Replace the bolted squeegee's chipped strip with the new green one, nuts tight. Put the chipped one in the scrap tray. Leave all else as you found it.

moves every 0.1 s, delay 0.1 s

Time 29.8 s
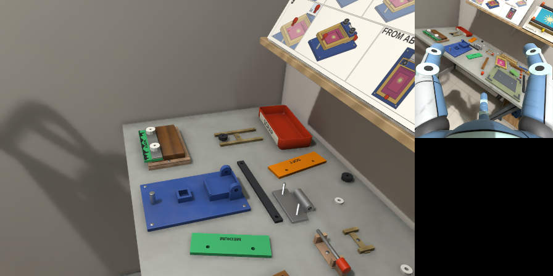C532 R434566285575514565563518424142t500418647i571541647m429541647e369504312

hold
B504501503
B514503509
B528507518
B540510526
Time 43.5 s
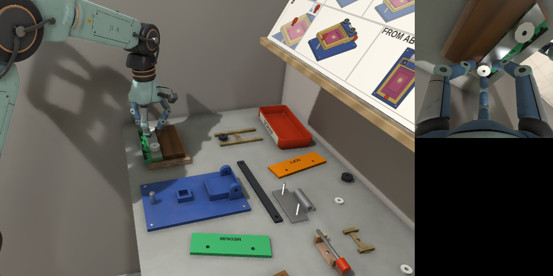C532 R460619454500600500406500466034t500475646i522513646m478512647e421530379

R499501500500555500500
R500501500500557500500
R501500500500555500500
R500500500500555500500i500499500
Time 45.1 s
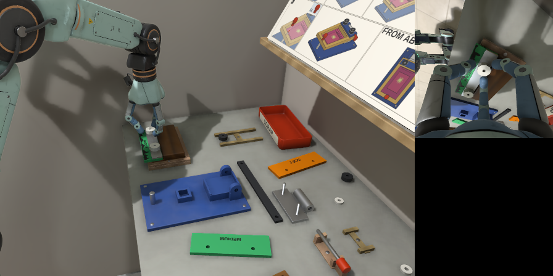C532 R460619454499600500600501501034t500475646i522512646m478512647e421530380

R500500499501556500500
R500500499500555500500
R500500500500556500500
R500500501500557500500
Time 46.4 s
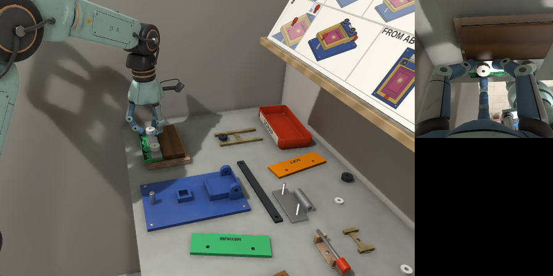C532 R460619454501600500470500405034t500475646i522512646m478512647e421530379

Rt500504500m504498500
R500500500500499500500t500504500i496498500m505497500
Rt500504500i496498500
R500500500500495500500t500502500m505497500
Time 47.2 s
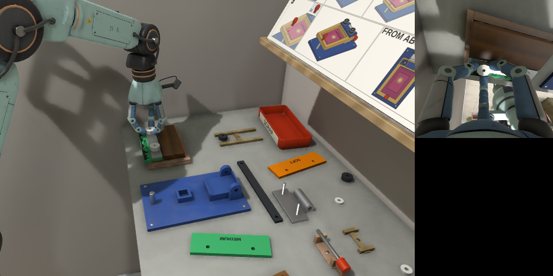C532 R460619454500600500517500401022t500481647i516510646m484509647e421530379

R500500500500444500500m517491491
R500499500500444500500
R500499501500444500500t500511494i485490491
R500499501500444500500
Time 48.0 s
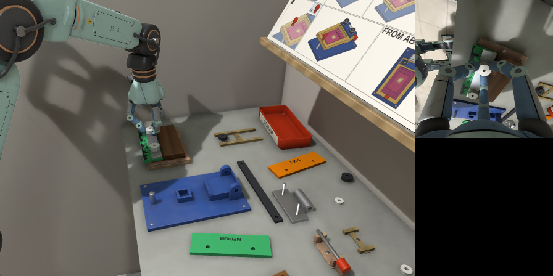C532 R460619454500600499595500530020t500482646i516510646m485509646e421530380

R499499500500445500500
R499499500500445500500
R499499500500444500500
R499499500499444500500
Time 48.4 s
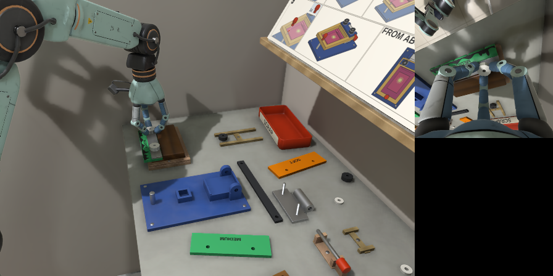C532 R460619454500600500551500586020t500482646i516510646m484508647e421530380

R499499500499444500500
R499499500499444500500t500511495i486489492m517493491
R499499499499443500500
R499499499499443500500
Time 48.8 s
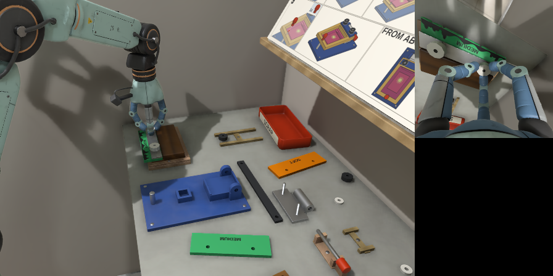C532 R460619454501600500471500596020t500482646i516509646m485508646e421530380

R499499499500444501500
R499499499500444501500
R499500499499445500500
R499500499499444499500
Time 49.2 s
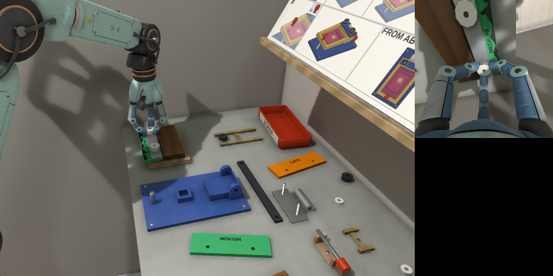C532 R460619454500600500408500540020t500482646i516509646m485509646e421530380

R500499499500444500500
R500499499500445500500
R500499500500445500500
R500499500500449500500
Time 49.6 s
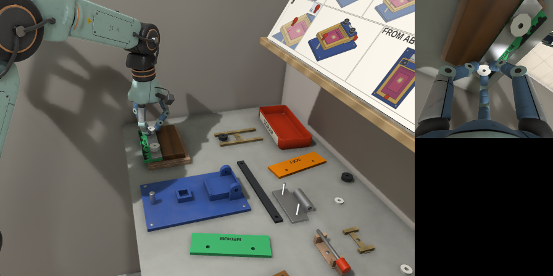C532 R460619454500600500409500458020t500482646i517509646m485509646e421530379

R500499500500468500500i484491492
hold
Rt500510496i486492493m513493493
R500500500500500500500t500508497i488493494m510495495
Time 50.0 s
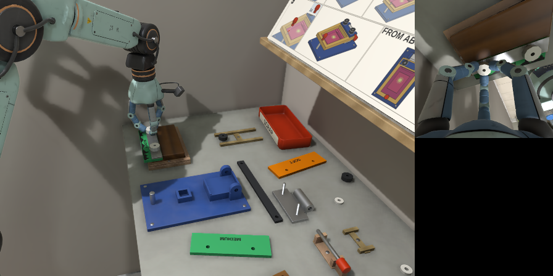C532 R460619454500600500440500420020t500482646i517509646m486509646e421530379

hold
Rt500506497i491495496m508496496
Rt500502499i497498499m503499499
R500499500500501500500t500499500i501501500m499501500
Rt500497500i503502500m497502500
R500500500500505500500t500495500i504502500m496502500
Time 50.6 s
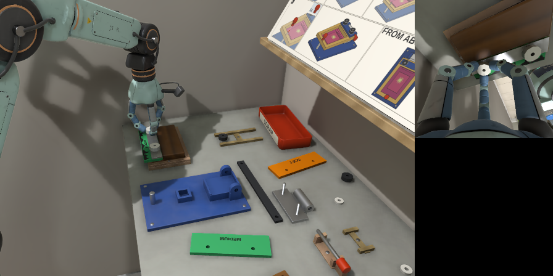C532 R460619454500600500440500420022t500480646i518509647m485509647e421530379

R500500499500524500500t500494500i504503500m494503500
R500500499500545500500t500497500
R500500500500554500500i501501500
R500501501500555500500i500501500
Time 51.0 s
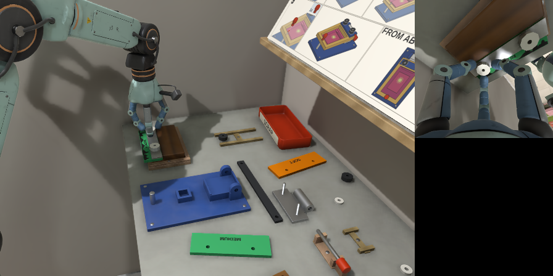C532 R460619454500600500415500447033t500475646i522512647m479512647e421530379

R500501500500556500500
R500500500500556500500
R500500500500556500500
R500500500500556500500
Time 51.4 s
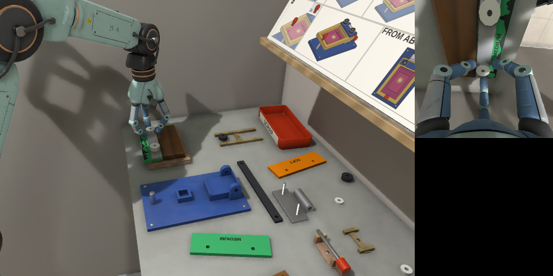C532 R460619454500600500404500527035t500475646i522513647m478513647e421530380

R500500500500556500500
R500500500500555500500
R500500500500555500500
R500500500501555500500
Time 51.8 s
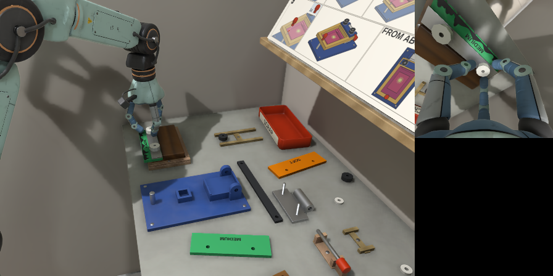C532 R460619454500600499457501590035t500475646i522513647m478513647e421530380

R500500500501556500500
R500500500500556500500
R500500500500556500500
R500500500500555500500
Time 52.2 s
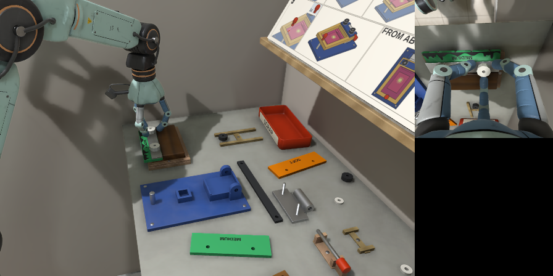C532 R460619454500600500540500592035t500475646i522513647m478513647e421530380

R500500500500555500500
R500500500500556500500
R500500500501556500500
R500500500501556500500
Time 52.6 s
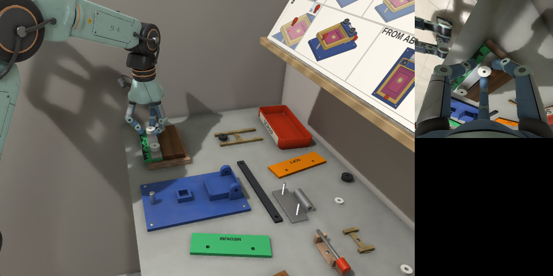C532 R460619454500600500598500521035t500475646i522513647m478513647e421530380

R500500500500555500500
R500500500500555500500
R500500500500556500500
R500500500500556500500
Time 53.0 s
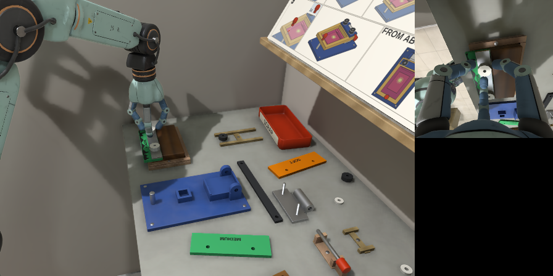C532 R460619454500600500587500450035t500475646i522513647m478513647e421530380

R500500500500556500500
R500500500500556500500
R500500500500555499500
R500500500500552499500
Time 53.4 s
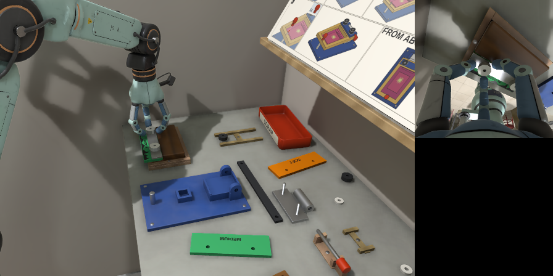C532 R460619454499600500520500402035t500475646i522513647m478513647e421530380

R500500500501532500500
R500500500500512500500
R500500500500502500500
hold
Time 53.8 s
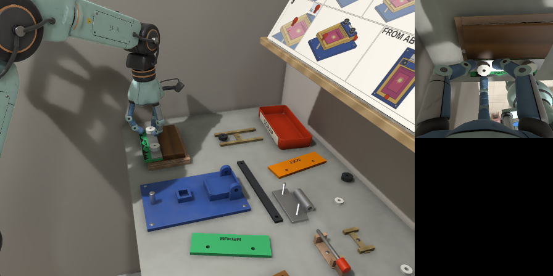C532 R460619454500600500470500405035t500475646i522513647m478513647e421530379

Rt500505500i496497500m504497500
hold
R501500500500499500500i496497500m504497500
Rt500505500i496498500m505497500
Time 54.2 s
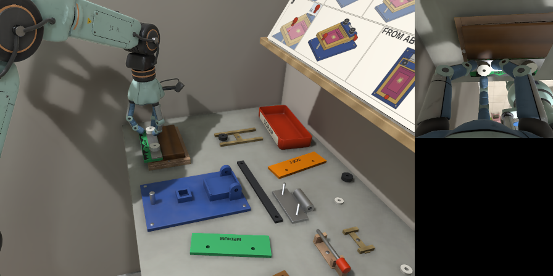C532 R460619454500600500470500404027t500479646i519511647m481511647e421530379

R500500500500499500500i495497500m505498500
R500500500500499500500t500500501i499500500m505498500
R500500500500495500500t500503499i496497498m504498498
R500501500500476500500t500508496i490494494m509494494
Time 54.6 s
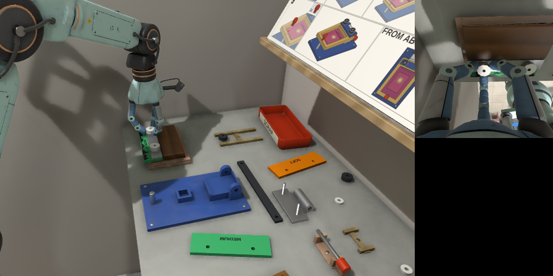C532 R460619454500600501472501404023t500481647i517510648m484509647e421530379

R500501500499455500500t500512494i485491492m514492492
R500500500499447500500t500510495i487492493m512493493
R500500500500445500500t500511495i486492493m513493493
R500499500500443500500t500512495i485491492m515491492
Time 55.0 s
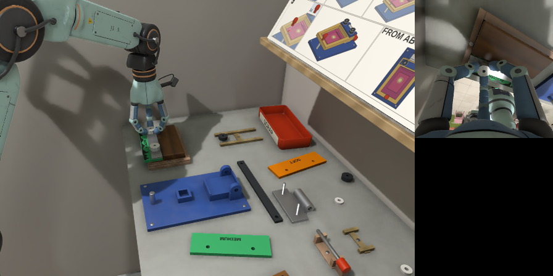C532 R460619454500600500527500404021t500482646i516510646m484509646e421530380

R500499500500444500500t500512494i484490491m516491491
R500500500500444500500
R500499500499445500500
R500499500499443500500
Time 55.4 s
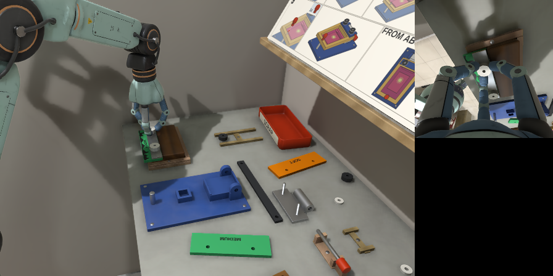C532 R460619454500600500590500456020t500482646i516510646m484509646e421530379

R500500500500445500500
R500499500500444500500
R500499500499443500500
R500500500499444500500
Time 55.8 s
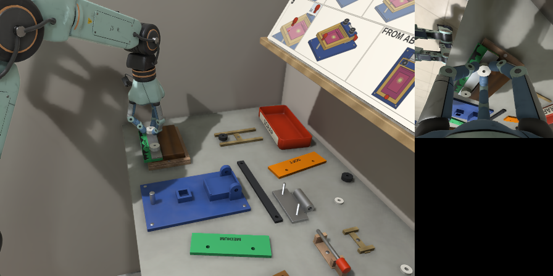C532 R460619454500600500587500549020t500482646i516510646m484509646e421530380

R500499500500445501500
R500499500500444501500
R500500500500444500500
R500499500500445499500
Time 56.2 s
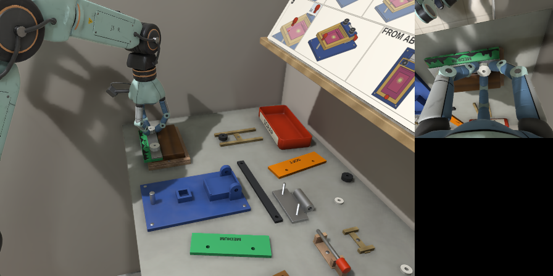C532 R460619454500600500522500598020t500482646i516509646m484509646e421530380

R500499500499444500500
R500499500499444500500
R500500500500445500500
R499499500500445500500
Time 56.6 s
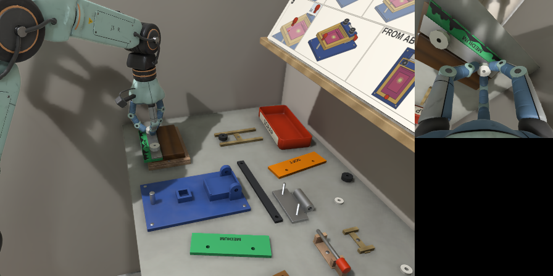C532 R460619454500600500441500581020t500482646i516509646m484509646e421530380

R500499500500444500500
R500499500500443500500
R500499500500445500500
R500499500500444500500
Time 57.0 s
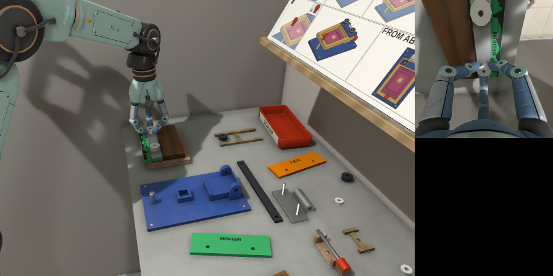C532 R460619454500600500400500510020t500482646i516509646m484509646e421530379

R500499500500444500500
R500499500500445499500
R500500500500448499500
R500500500500468500500
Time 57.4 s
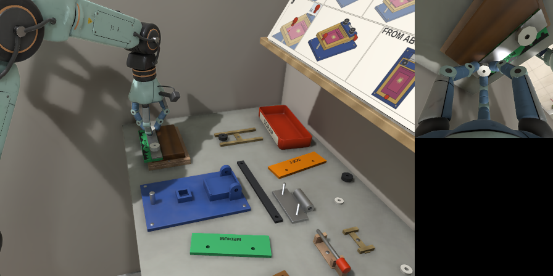C532 R460619454500600500426501432020t500482646i516509646m484509646e421530379

R500499500500489500500
Rt500510495i488491493m513492492
Rt500508497i490493495m511493495
Rt500506497i492494496m508495496
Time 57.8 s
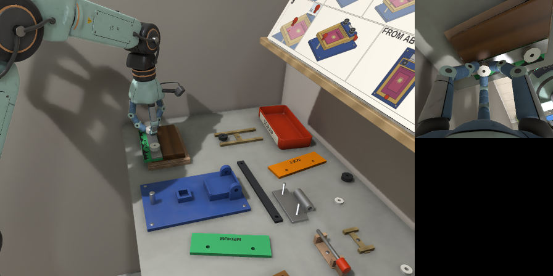C532 R460619454500600500441501420020t500482646i516509646m484509646e421530379

Rt500502499i497498499m503498499
R500500500500501500500t500499500i501501500m499501500
Rt500497500i502502500m497502500
R500500500500505500500t500496500i504503500m496503500
R500500500500524500500t500495500i505503500m495503500
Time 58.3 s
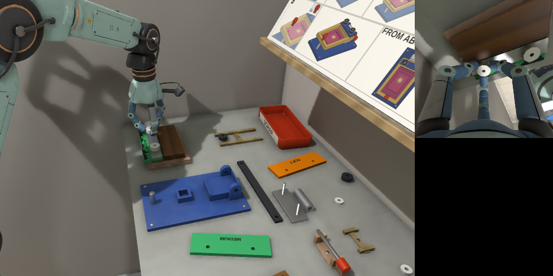C532 R460619454500600500440501420024t500480647i518510647m483510647e421530379

R500500500500545500500i503502500
R500500500500554500500
R500500500500555500500
R500500500500556500500
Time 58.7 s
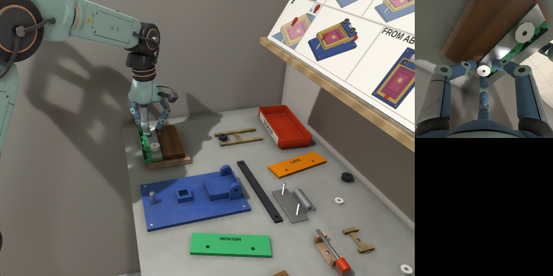C532 R460619454500600500407500465034t500475647i522513647m478512647e421530379

R500500500500556500500
R500500500501555500500
R500500500501556500500
R500500500500556500500
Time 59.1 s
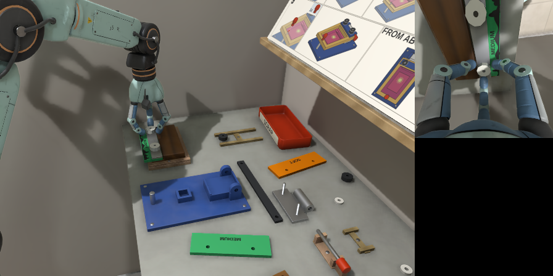C532 R460619454501600500417500556035t500475647i522513647m478513647e421530379

R500501500500556500500
R500501500500556500500
R500500500500556500500
R500500500501555500500
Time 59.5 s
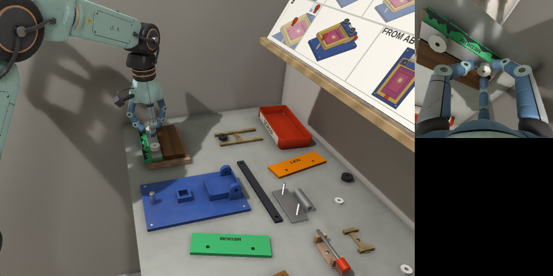C532 R460619454500600500477501597035t500475647i522513647m478513647e421530380

R500500500501555500500
R500499500500556500500
R500500500500556500500
R500500500501556500500
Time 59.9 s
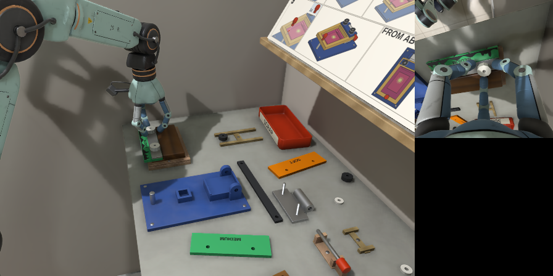C532 R460619454500600499565500576035t500475647i522513647m478513647e421530380

R500500500501557500500
R500500500500556500500
R500500500500555500500
R500500500501556500500
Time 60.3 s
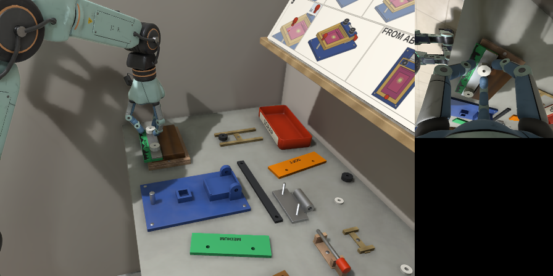C532 R460619454500600500599500511035t500475647i522513647m478513647e421530380

R500500500501556500500
R500500500500556500500
R500500500500556500500
R500500500500556500500
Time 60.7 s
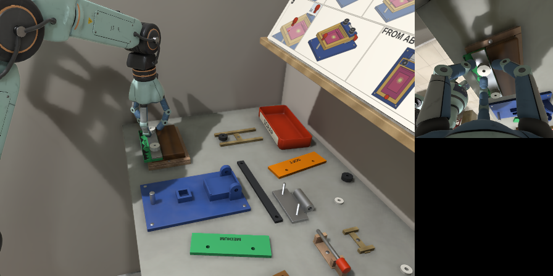C532 R460619454500600500566500425035t500475647i522513647m478513647e421530380

R500500500500556500500
R500500500500556500500
R500500500500552500500
R500500500500533500500
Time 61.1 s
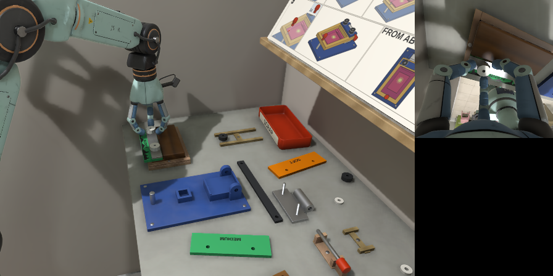C532 R460619454500600500499500400035t500475647i522513647m478513647e421530380

R500500500500511499500
hold
R499500500500500500500
hold
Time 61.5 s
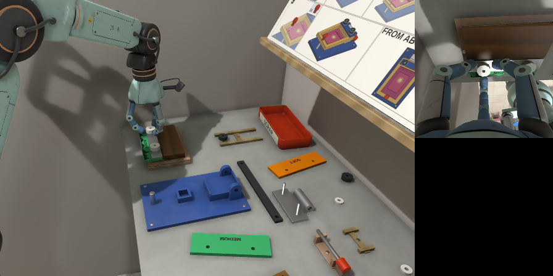C532 R460619454500600500470500405035t500475647i522513647m478513647e421530380

Rt500505500i496497500m505497500
hold
R500500500500499500500t500505500i496497500
Rt500505500i495497500m505497500
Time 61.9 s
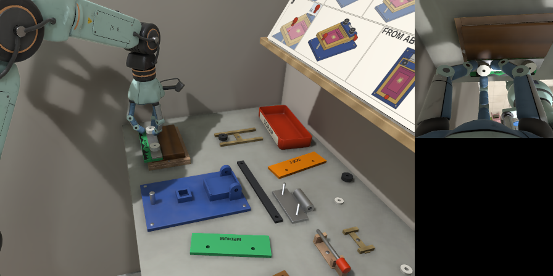C532 R460619454500600500471500404026t500479647i518510647m482510647e421530380

R500500500500499500500t500505500m505497500
R500500500500499500500t500500499i498499500m505497500
R500501500500495500500t500504498i495497497m505497497
R500501500500476500500t500509496i489494494m511494494
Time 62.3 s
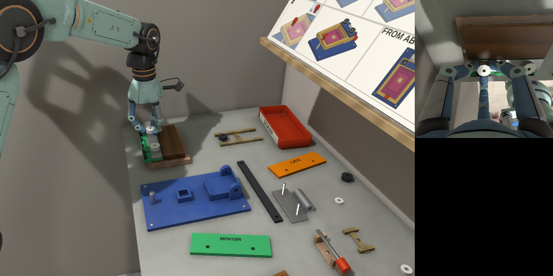C532 R460619454500600500474500403022t500480647i517510647m484509648e421530380

R500500500500455500500t500513494i485491491m514493491
R500500500500446500500i485491492m515492492
R500500500500444500500t500513494i484490491m516492491
R500499500500443500500t500512495
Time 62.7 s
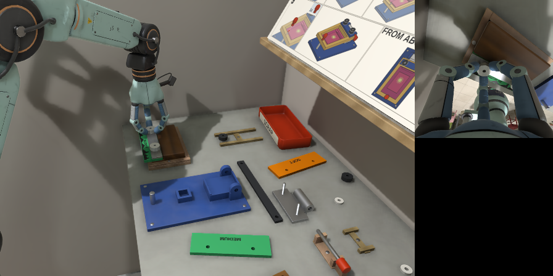C532 R460619454500600500537500407020t500482646i516510646m485508646e421530380

R500499500499444500500i484489491
R500499500499445500500
R500500500500444500500
R500500500500445500500
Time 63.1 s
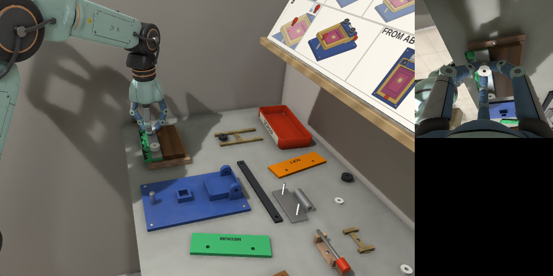C532 R460619454500600500594500466020t500483646i516510646m485508646e421530380

R500499501500444500500
R500499501499444500500
R500499500499444500500m517493491
R499500500500443500500
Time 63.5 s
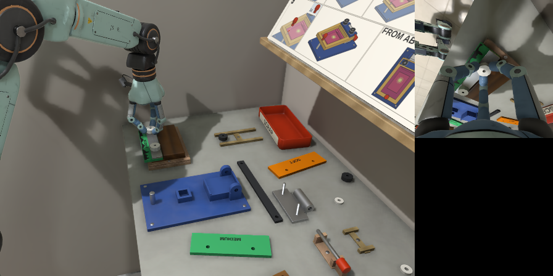C532 R460619454500600500588500547020t500482646i516510646m484508646e421530380

R499499500500443501500
R500499501499444500500
R500500501499445500500
R499499500500444500500
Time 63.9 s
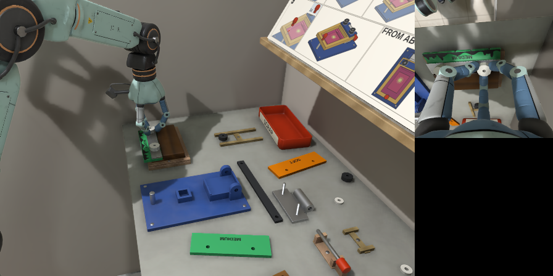C532 R460619454500600500512500599020t500482646i516509646m485508646e421530380

R500499500500444500500
R499499500500443500500
R499499500500444500500
R500499500500445500500
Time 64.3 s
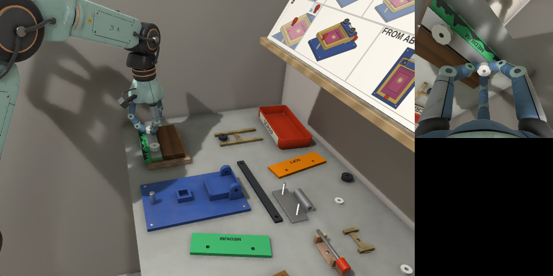C532 R460619454500600500441500581020t500482646i516509646m485508646e421530380

R500499500500445500500
R500500500500444500500
R500500499500444500500
R500499499500444499500
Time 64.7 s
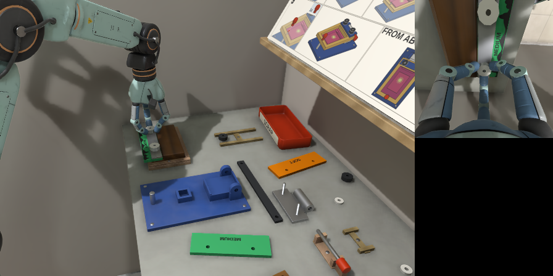C532 R460619454500600500401500510020t500482646i516509646m485508646e421530380

R500499500500444499500
R500499500499444500500
R500500500499448500500
R500500500500468500500
